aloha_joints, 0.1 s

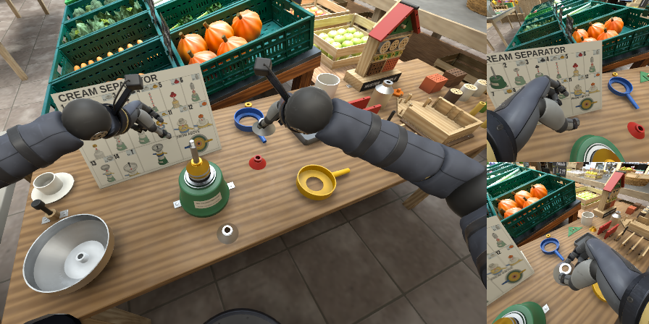R joints 68 26 -69 112 30 -87 113, 578 -4 1029, 27 51 -82, 89 -47 0, 12, tips 15 27 124, 15 65 125, 7 44 66, -10 42 59, -22 40 54. L joints 48 67 -51 119 40 -62 100, 569 271 991, 33 -47 -82, -83 -56 -1, 36, tips 15 -12 125, 15 -82 125, 6 -44 74, -10 -40 66, -21 -39 60. Torso joints 699. Base. Head 6 50. Camera 127 8 1405, 63 6 -77, 10 -100 0
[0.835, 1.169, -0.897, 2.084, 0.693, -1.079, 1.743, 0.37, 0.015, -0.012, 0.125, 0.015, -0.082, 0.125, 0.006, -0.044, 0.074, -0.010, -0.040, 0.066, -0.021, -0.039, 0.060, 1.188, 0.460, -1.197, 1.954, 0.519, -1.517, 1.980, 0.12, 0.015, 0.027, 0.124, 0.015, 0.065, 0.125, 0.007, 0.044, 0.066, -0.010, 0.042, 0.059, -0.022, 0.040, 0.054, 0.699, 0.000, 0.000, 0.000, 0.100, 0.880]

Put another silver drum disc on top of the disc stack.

[0.836, 1.169, -0.896, 2.084, 0.695, -1.080, 1.742, 0.37, 0.015, -0.012, 0.125, 0.015, -0.082, 0.125, 0.007, -0.044, 0.074, -0.010, -0.040, 0.065, -0.022, -0.039, 0.059, 1.226, 0.361, -1.209, 1.960, 0.539, -1.567, 1.986, 0.00, 0.015, 0.032, 0.123, 0.016, 0.060, 0.124, 0.007, 0.044, 0.066, -0.010, 0.042, 0.059, -0.021, 0.040, 0.054, 0.698, 0.000, 0.000, 0.000, 0.098, 0.881]
